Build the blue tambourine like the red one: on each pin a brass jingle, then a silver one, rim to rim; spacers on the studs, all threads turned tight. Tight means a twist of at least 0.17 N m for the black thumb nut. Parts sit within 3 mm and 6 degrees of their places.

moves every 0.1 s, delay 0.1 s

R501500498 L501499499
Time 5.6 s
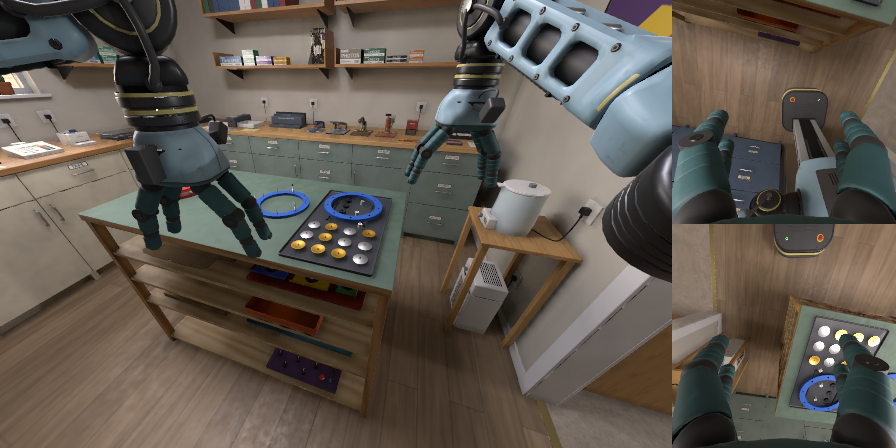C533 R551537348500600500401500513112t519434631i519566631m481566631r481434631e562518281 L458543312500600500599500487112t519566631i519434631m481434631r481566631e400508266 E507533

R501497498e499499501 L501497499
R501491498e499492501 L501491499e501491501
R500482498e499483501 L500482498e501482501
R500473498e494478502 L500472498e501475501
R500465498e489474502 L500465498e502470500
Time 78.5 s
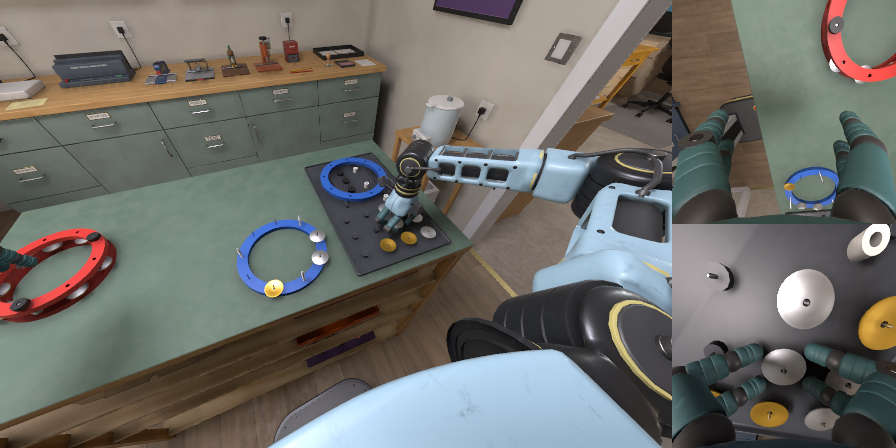C549 R543625357500600500581500559032t519476610i519524610m481524610r481476610e600551309 L380575282500600500477500597112t519566631i519434631m481434631r481566631e376538207 E474549

Rt500506500i500495500m500495500r500506500
Rt500505500i500495500m500495500r500505500
Rt500505500i500495500m500495500r500505500
Rt500501499i500499499m500499499r500501499
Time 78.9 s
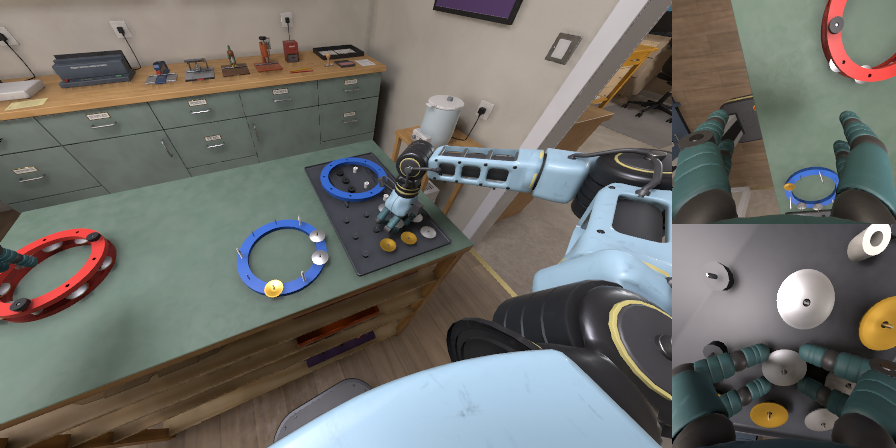C549 R543625357500600500581500559023t519481610i519520609m481520609r481480610e600551309 L380575282500600500477500597112t519566631i519434631m481434631r481566631e376538207 E474549

Rt500502498i500497498m500497498r500503498
Rt500503497i500495496m500495496r500505496
Ri500495497r500505497
R500498499t500502499
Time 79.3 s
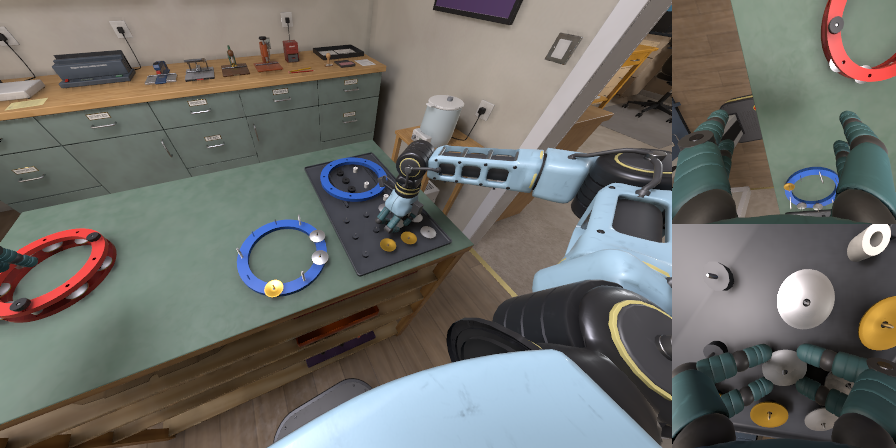C549 R543625357500600500581500559020t519482608i519519609m481519609r481482609e600551309 L380575282500600500477500597112t519566631i519434631m481434631r481566631e376538207 E474549

R500496500m500498499
R501493500t500502499i500498500m500498500r500504498
R501488500t500503499
R501483499
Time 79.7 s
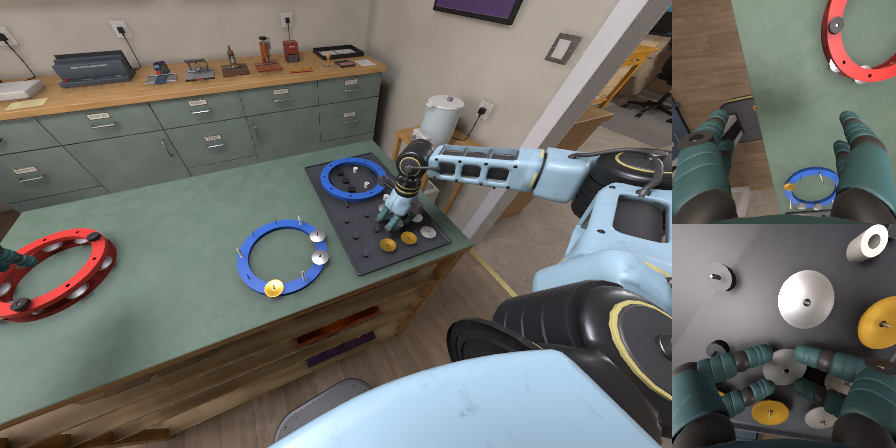C549 R543624357500600500581500559016t519483608i519516607m481517607r481484608e600551308 L380575282500600500477500597112t519566631i519434631m481434631r481566631e377538207 E474549

R501478499i500497499m500497499r500503499
R491471493500497500500m500496499r500503499e499491500
R476464484500492500500
R457466472500486500500m500496498
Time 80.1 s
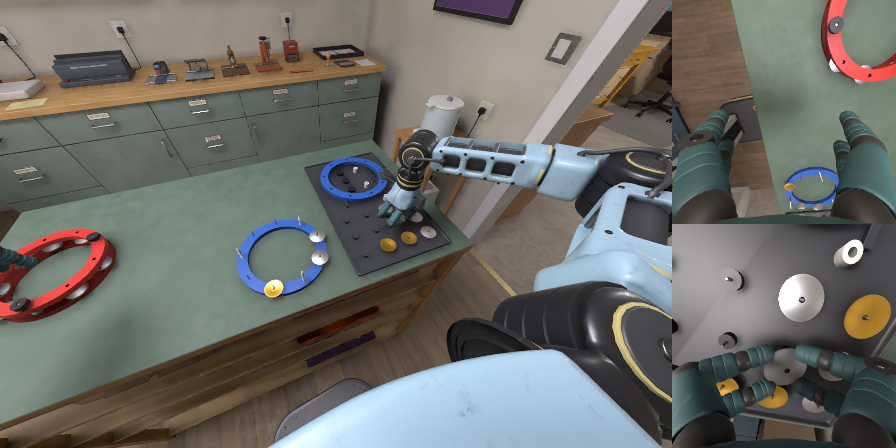C549 R543618357500600500580500559016t519484608i519517608m481517608r481484608e601550308 L380575282500600500477500597112t519566631i519434631m481434631r481566631e376538207 E474549

R443476462500482500500
R434488455500481500500e467482526
R429495452499480500500e459482530
R428498451499480500500e452481531
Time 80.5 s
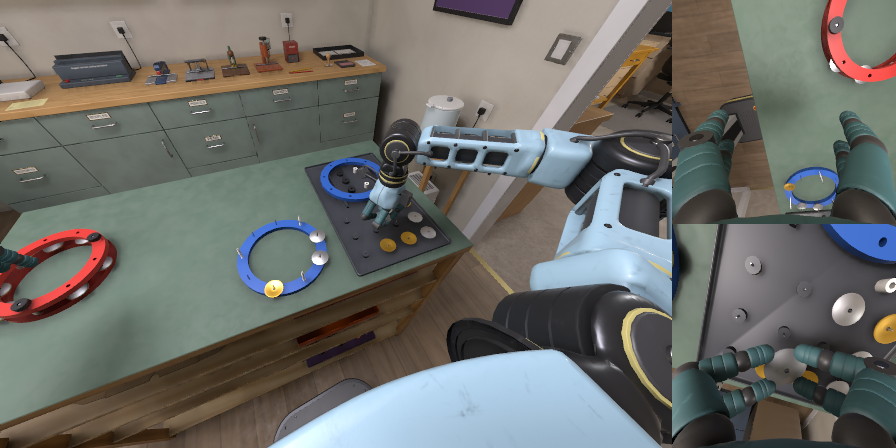C549 R527610348500600501570499572016t519484608i519517608m481517609r481484608e595546313 L380575282500600500477500597112t519566631i519434631m481434631r481566631e376538207 E474549

R427500451499480501500
R427500451499480501500
R427500450499480501500
R427500450499480501500
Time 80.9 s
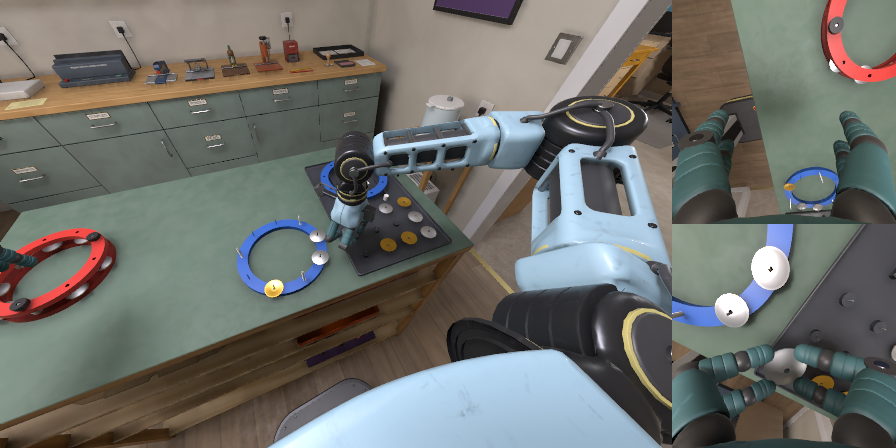C549 R502609332501600501551499586016t519484608i519517608m481517609r481484608e574539325 L380575282500600500477500597112t519566631i519434631m481434631r481566631e377538207 E474549

R427500450499480501500e421491514
R427503450499480502500
R428508451500480502500
R438514457500482502500
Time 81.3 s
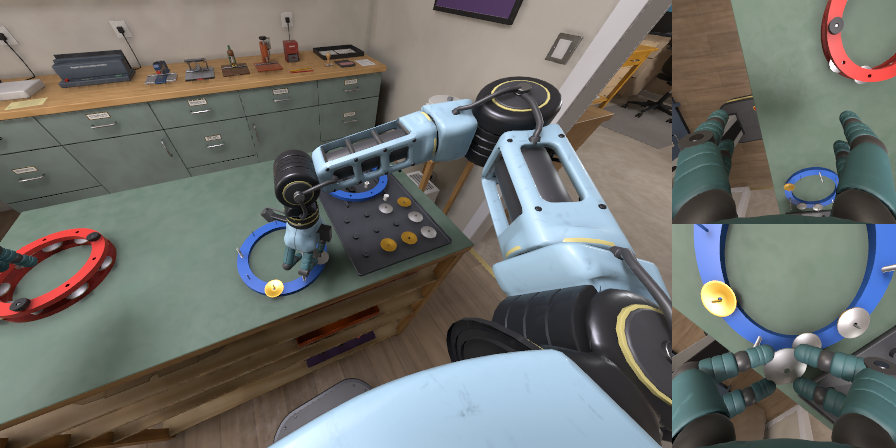C549 R482609319501600500534499594016t519484608i519517608m481517609r481484608e556537328 L380575282500600500477500597112t519566631i519434631m481434631r481566631e377538207 E474549

R456520469500486501500
R475519482499491501500
R490514491
hold
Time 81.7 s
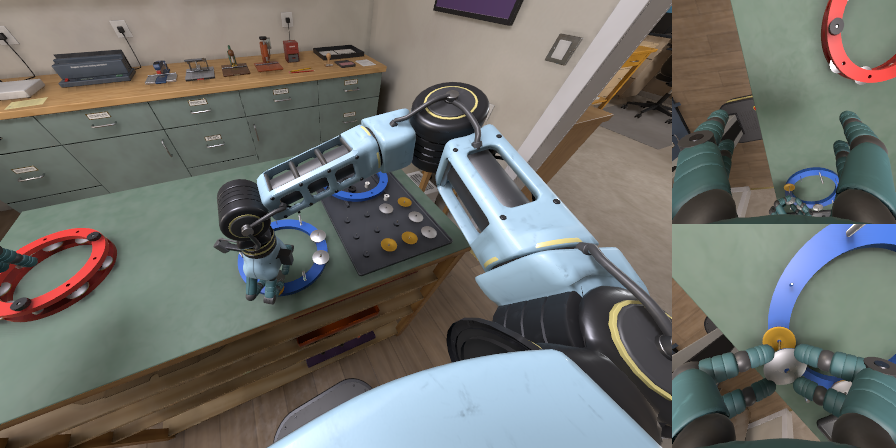C549 R466614308501600501517499598016t519484608i519516608m481517609r481484608e537540328 L380575282500600500477500597112t519566631i519434631m481434631r481566631e377538207 E474549

R500503498500499502500t500502500i500496498m500495497r500503499
hold
hold
hold
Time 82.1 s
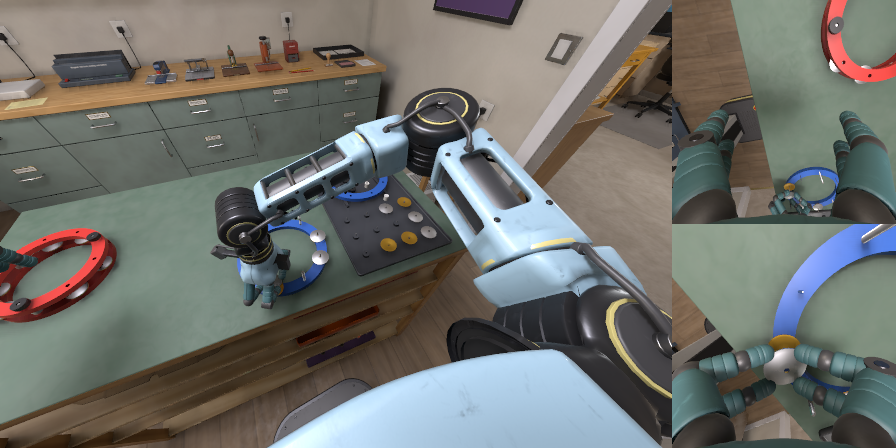C549 R465616307500600500516500599016t519484608i519516608m481516609r481484608e536541328 L380575282500600500477500597112t519566631i519434631m481434631r481566631e377538207 E474549

hold
R501501499
R501503499
R501505499
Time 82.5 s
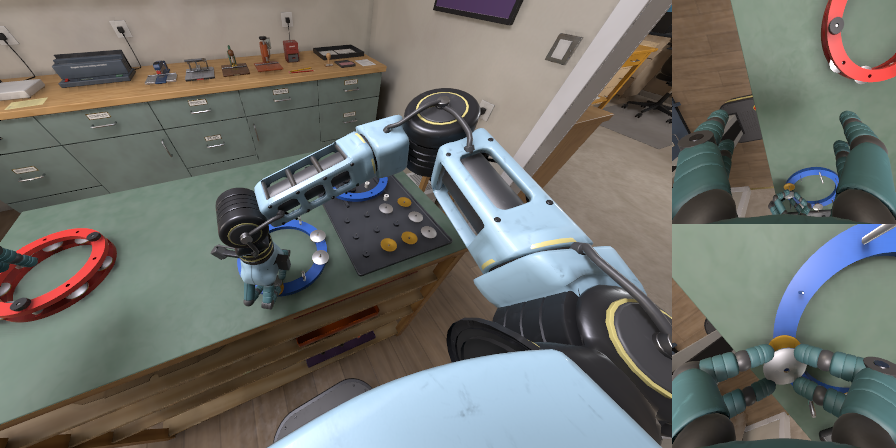C549 R465617307499600500516500599016t519484609i519516608m481516609r481484608e536541328 L380575282500600500477500597112t519566631i519434631m481434631r481566631e377538207 E474549

R501507499
R501507499
R501508499
R502508499
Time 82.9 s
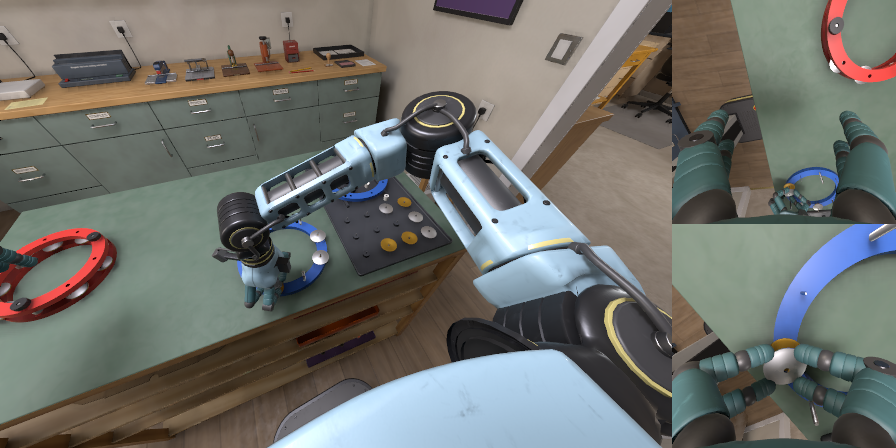C549 R465619307499600500516500599016t519484609i519516608m481516609r481484608e536542328 L380575282500600500477500597112t519566631i519434631m481434631r481566631e377538207 E474549

R502508499
R502507500
R501506500
R501504500
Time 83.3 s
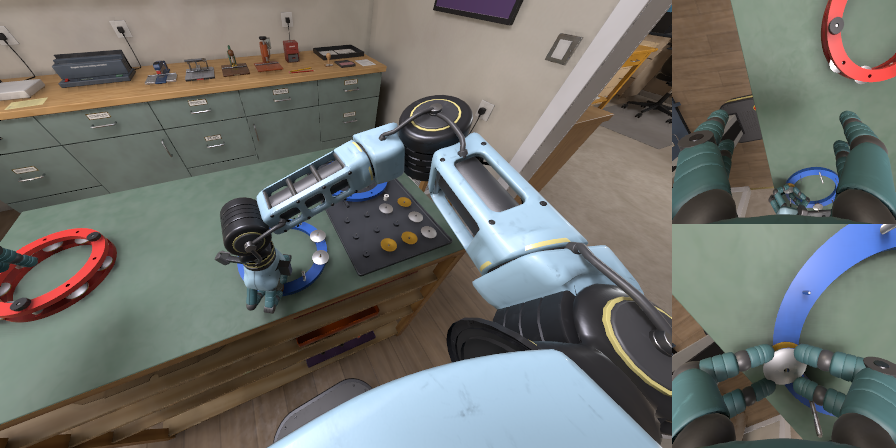C549 R465621307499600500516500599016t519484609i519516608m481516609r481484608e535543328 L380575282500600500477500597112t519566631i519434631m481434631r481566631e377538207 E474549

hold
hold
hold
Ri500497499m500496497r500503499
Rt500501500i500499500m500498499r500501500
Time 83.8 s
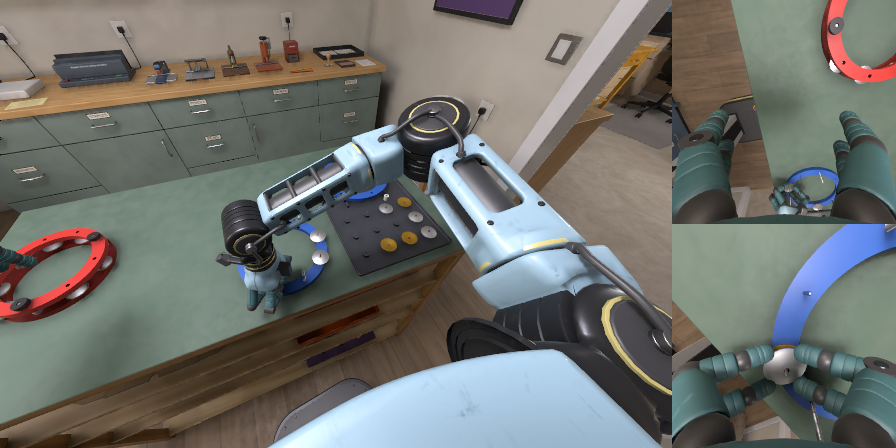C549 R465622307499600500516500599016t519484609i519516608m481516609r481484608e535544328 L380575282500600500477500597112t519566631i519434631m481434631r481566631e377538207 E474549

Rt500499500i500501500m500501500r500499500
Rt500497500i500503500m500503500r500497500
Rt500495500i500505500m500505500r500495500
Rt500490501i500509501m500509501r500491501
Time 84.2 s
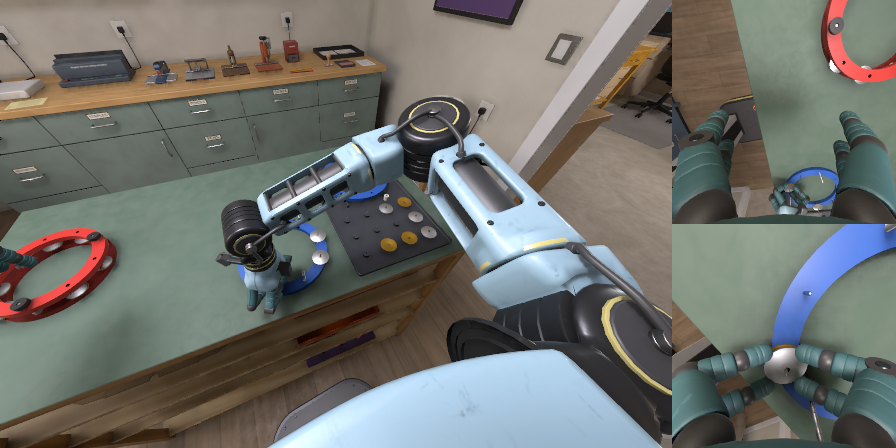C549 R465622307499600500516500599021t519481609i519519609m481519609r481482609e535544328 L380575282500600500477500597112t519566631i519434631m481434631r481566631e377538207 E474549

Rt500493501m500507501
Ri500505501r500495501
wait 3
R501498499
R501496499
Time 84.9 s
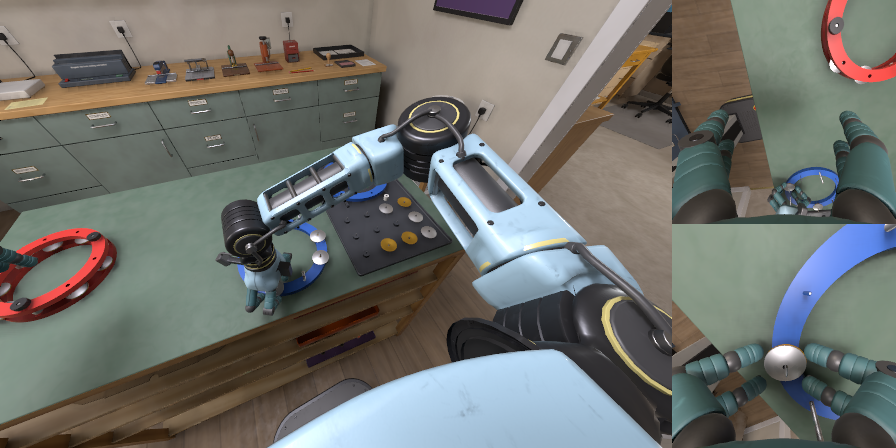C549 R465622307499600500516500599034t519475610i519525610m481525610r481475610e535544328 L380575282500600500477500597112t519566631i519434631m481434631r481566631e377538207 E474549

R501490499
R501484500
R502477500
R504472501500501500500
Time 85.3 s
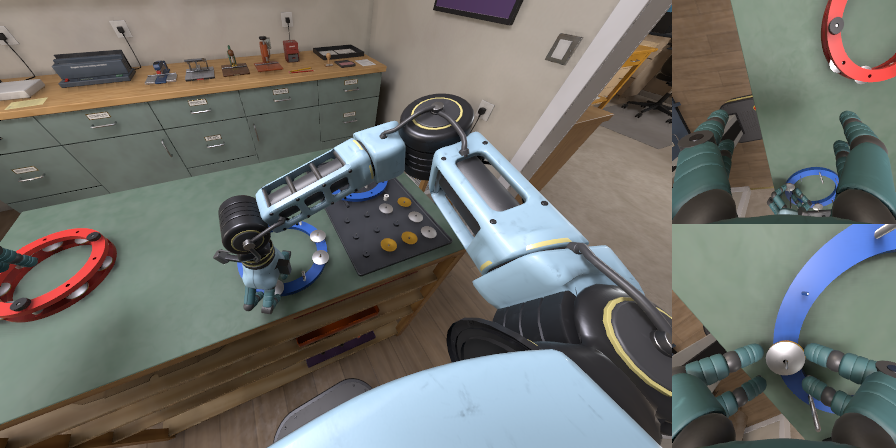C549 R465618307499600500516500599034t519475610i519525610m481525610r481475610e536542328 L380575282500600500477500597112t519566631i519434631m481434631r481566631e377538207 E474549

R520472508500506500500
R540475517500513499500e543485503
R559484525500518499500e563489503
R569491530500521499500e572493499
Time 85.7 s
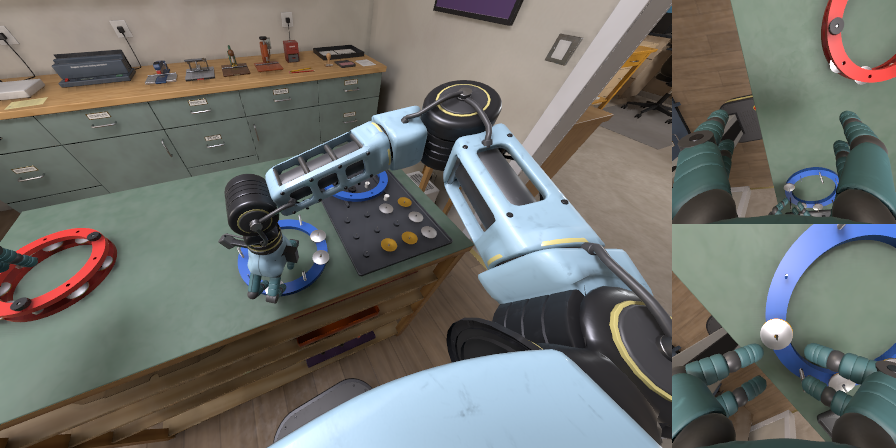C549 R474610311499600500526500597034t519475610i519525610m481525610r481475610e547538329 L380575282500600500477500597112t519566631i519434631m481434631r481566631e377538207 E474549

R574497531500522500500
R574499531499523500500
R575500531499523499500
R575501532499523499500
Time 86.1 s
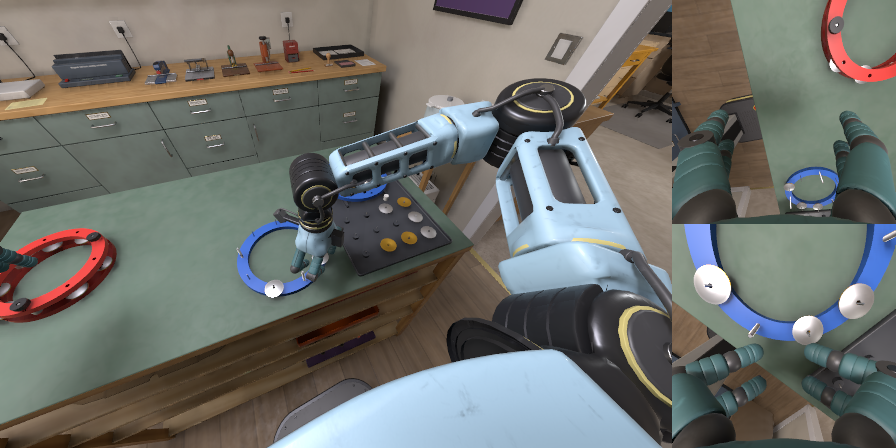C549 R496609321499600500548501588034t519475610i519525610m481525610r481475610e572539325 L380575281500600500477500597112t519566631i519434631m481434631r481566631e377538207 E474549

R575501532500523499500
R575502532500523499500
R574506531500523499500
R571512530500522498500
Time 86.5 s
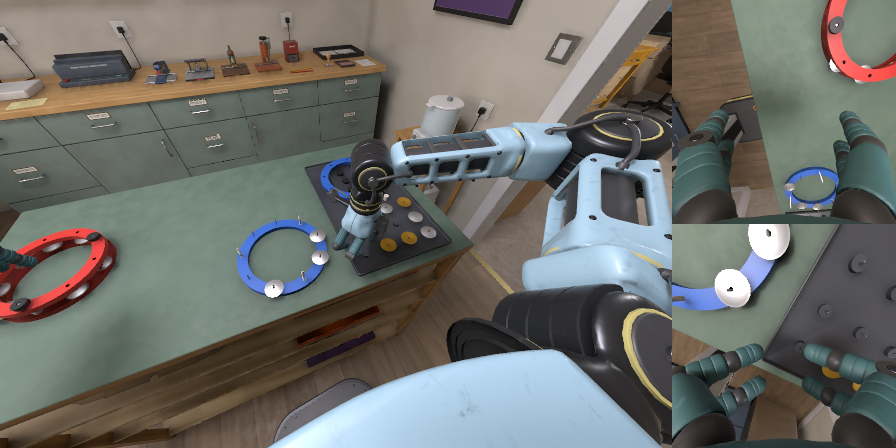C549 R516610330498600500565501576034t519475610i519525610m481525610r481475610e589543317 L380575282500600500477500597112t519566631i519434631m481434631r481566631e377538207 E474549

R556520523500519498500
R538525515500515498500
R520521507501510499500
hold
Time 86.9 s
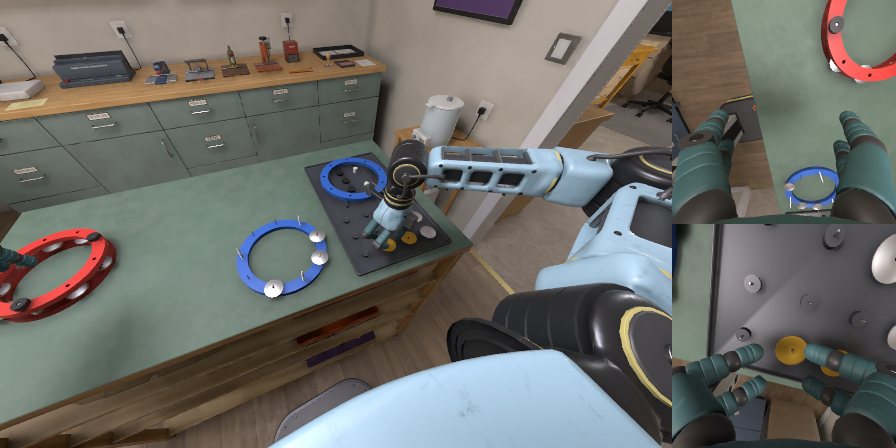C549 R533616337499600500580501560034t519475610i519525610m481525610r481475610e602550306 L380575282500600500477500597112t519566631i519434631m481434631r481566631e376538207 E474549

R504505500
hold
hold
hold
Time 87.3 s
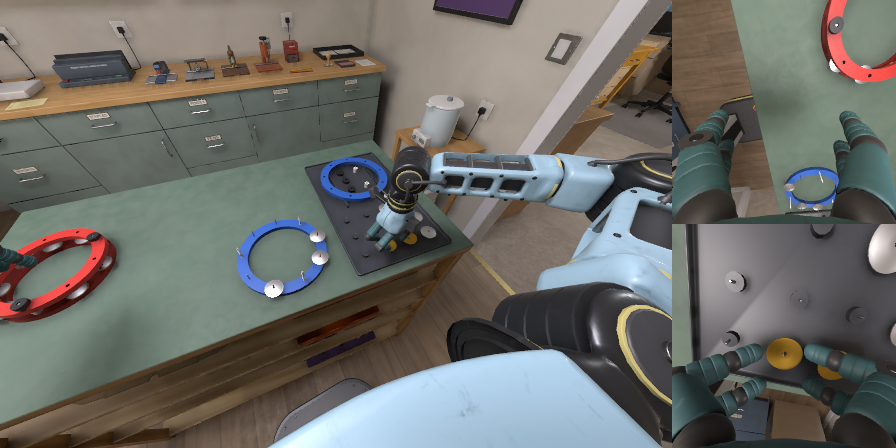C549 R534618337499600500581500559034t519475610i519525610m481525610r481475610e603551305 L380575282500600500477500597112t519566631i519434631m481434631r481566631e376538207 E474549

R501507500
R501513500
R501517500
R501517499e496499504
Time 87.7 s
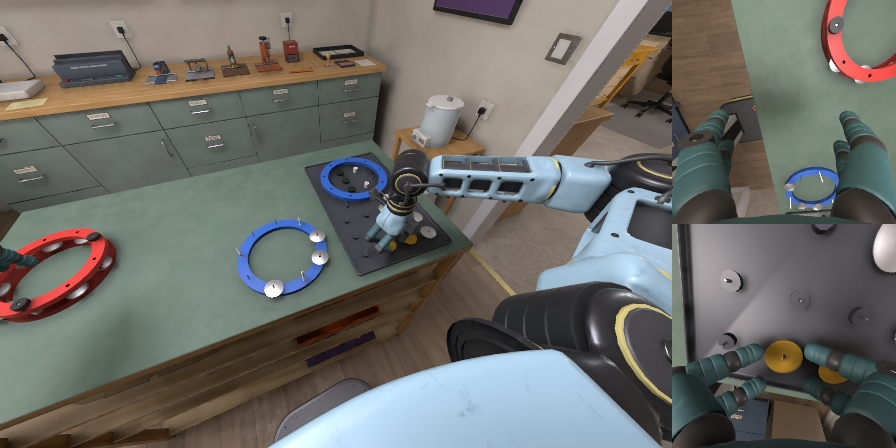C549 R534620337500600500581500559034t519475610i519525610m481525610r481475610e603551305 L380575282500600500477500597112t519566631i519434631m481434631r481566631e376538207 E474549

R500512499500500500500
hold
R500502499
hold
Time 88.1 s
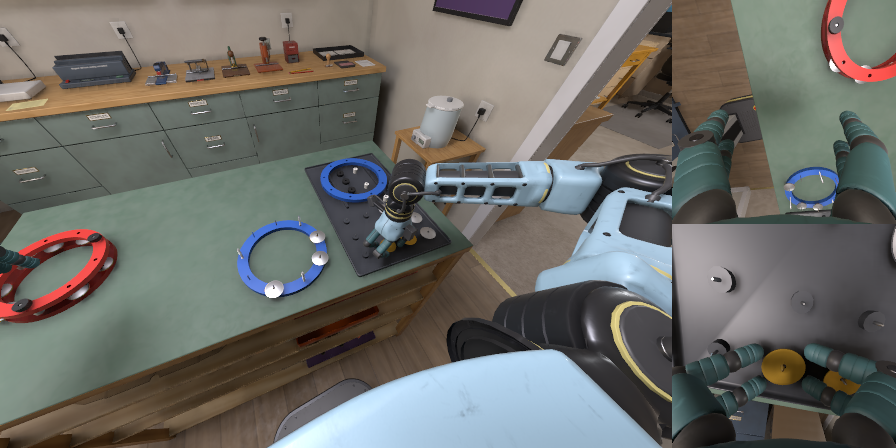C549 R534625337500600500581500559034t519475610i519525610m481525610r481475610e602552306 L380576282500600500477500597112t519566631i519434631m481434631r481566631e376538207 E474549

hold
Rt500504499i500496499m500496499r500504499
hold
Rt500504499i500496499m500496499
Rt500505500i500495500m500495500r500505500
Rt500505500i500495500m500495500r500505500
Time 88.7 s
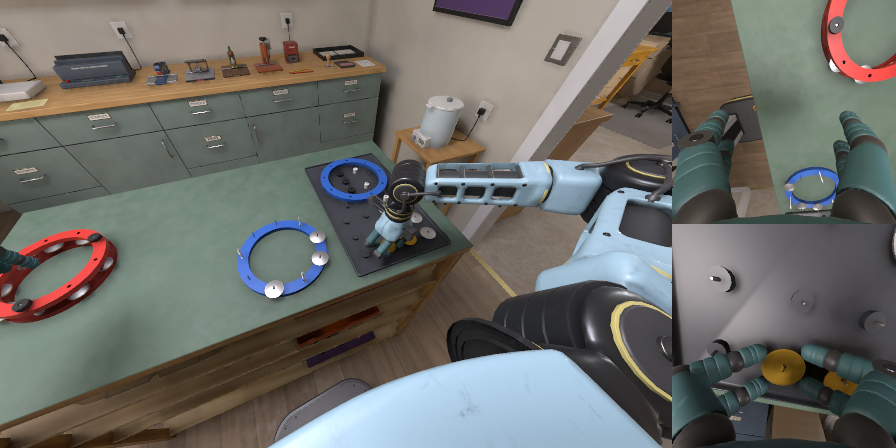C549 R534625337500600500581500559028t519478609i519522609m481522609r481478609e602552306 L380576282500600500477500597112t519566631i519434631m481434631r481566631e376538207 E474549

Rt500505500i500495500m500495500r500505500
Ri500495500m500498500r500503500
Rt500501499i500499499m500499499r500502499
Rt500502498i500497497m500496497r500504497
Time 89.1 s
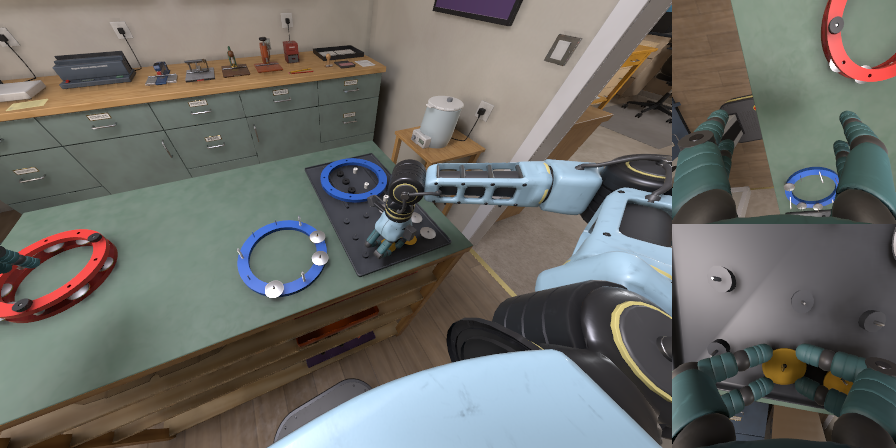C549 R534625337500600500581500559018t519483609i519518609m481518609r481482609e602552306 L380576282500600500477500597112t519566631i519434631m481434631r481566631e376538207 E474549

hold
Ri500497498r500503498
R501498499i500498500
R501495500t500502500i500497500m500497500r500503500
R500491500r500503499
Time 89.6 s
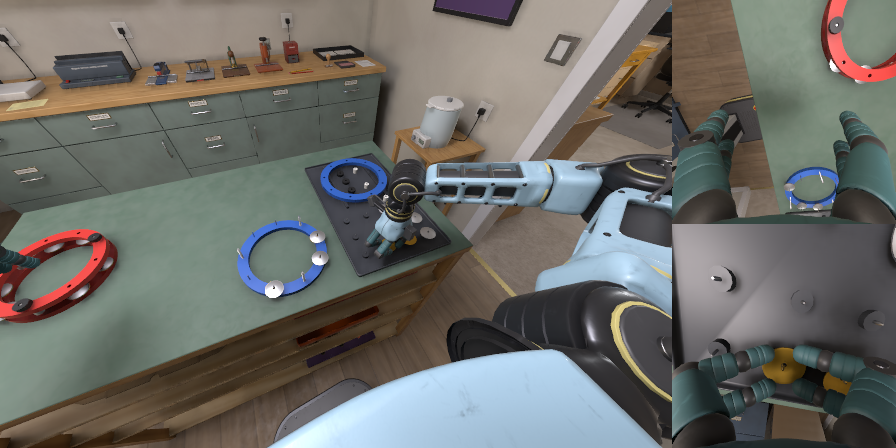C549 R534624337500600500581500559015t519485607i519515607m481516607r481485607e602552306 L380576282500600500477500597112t519566631i519434631m481434631r481566631e376538207 E474549

R500486499i500497499m500497499
R500480499t500503499i500497498r500504498
R497475498i500496498m500496498
R482470494500499500500
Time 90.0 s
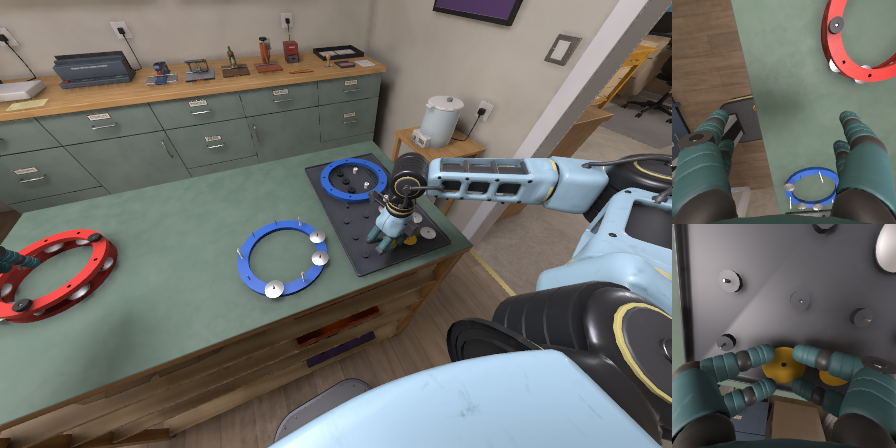C549 R534619337499600500581500559014t519485608i519515608m481515608r481485608e603551306 L380576282500600500477500597112t519566631i519434631m481434631r481566631e376538207 E474549

R463469489500498500500e476481523
R443475483500497500500
R431485480500497499500
R425493477500497500500
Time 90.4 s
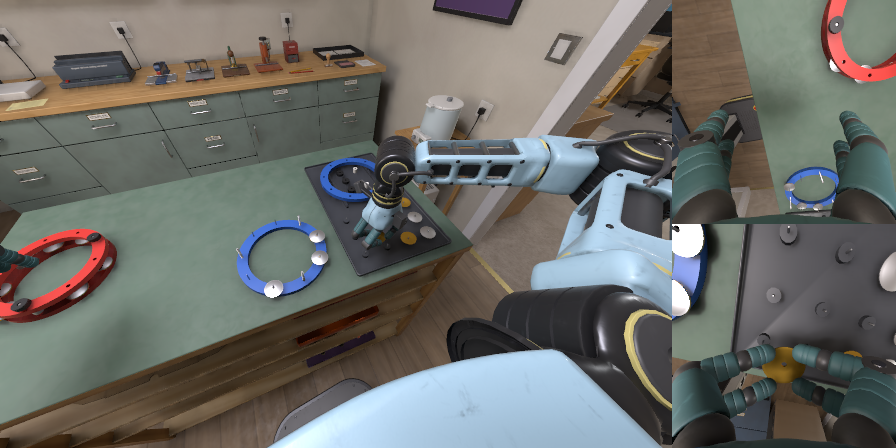C549 R519610334500600501579500561014t519485608i519515608m481515608r481485608e593544315 L380575282500600500477500597112t519566631i519434631m481434631r481566631e376538207 E474549

R422498476500497500500
R422500475499496501500e424482531
R421500475
R421500475500497501500
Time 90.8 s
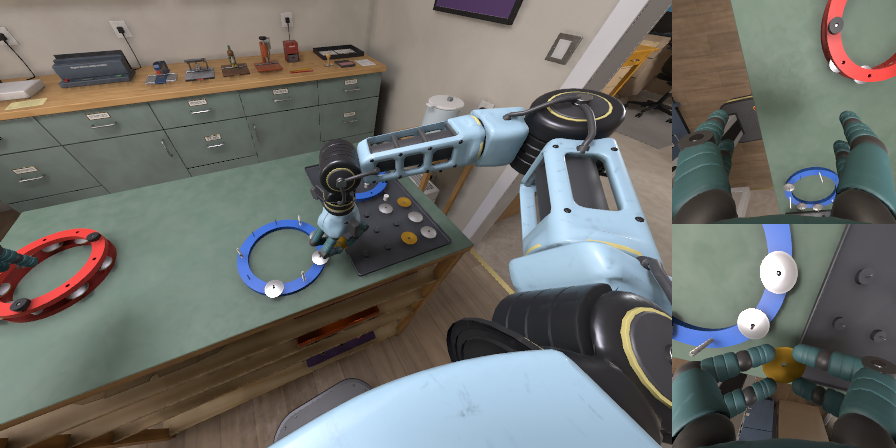C549 R499610328501600500578499563014t519485608i519515608m481515608r481485608e576539324 L380575282500600500477500597112t519566631i519434631m481434631r481566631e377538207 E474549

R421500475500497501500
R421500475500496502500
R421501476500496502500
R421504476500496502500
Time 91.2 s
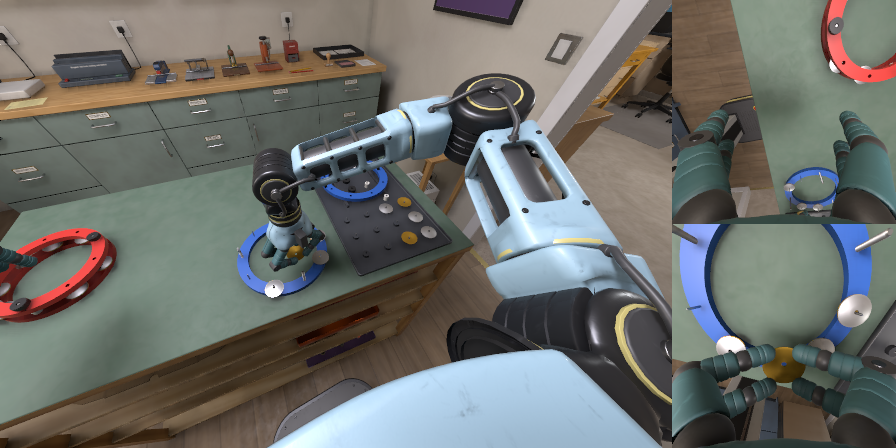C549 R474609321501600500575499566014t519485608i519515608m481515608r481485608e551537328 L380575282500600500477500597112t519566631i519434631m481434631r481566631e377538207 E474549

R426509477
R443515482500498502500
R463519487500498502500e463512489
R482515493
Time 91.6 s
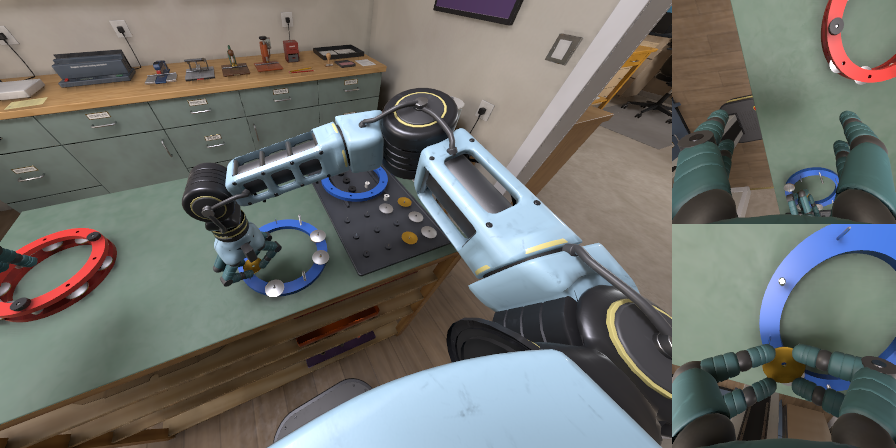C549 R451613315501600500573499568014t519485608i519515608m481515608r481485608e526541325 L380575282500600500477500597112t519566631i519434631m481434631r481566631e377538207 E474549

hold
R499504500
hold
hold
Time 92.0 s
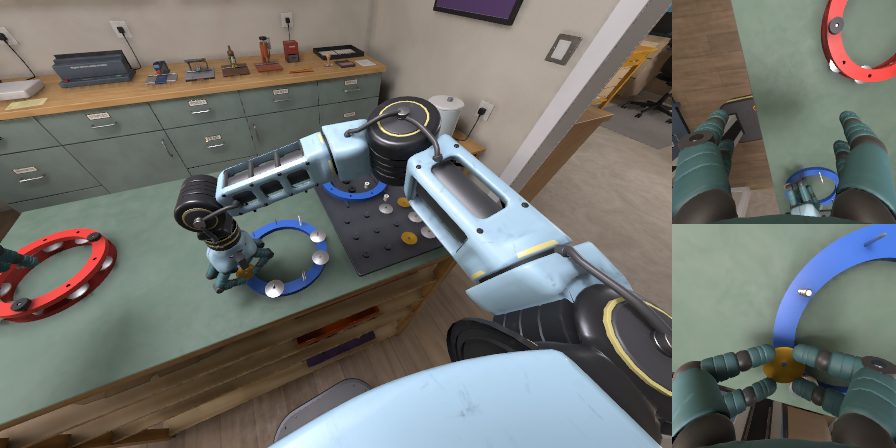C549 R449616314500600500572500569014t519485608i519515608m481515608r481485608e523542324 L380575282500600500477500597112t519566631i519434631m481434631r481566631e377538207 E474549

hold
hold
R501501499
R501502499
R501504499
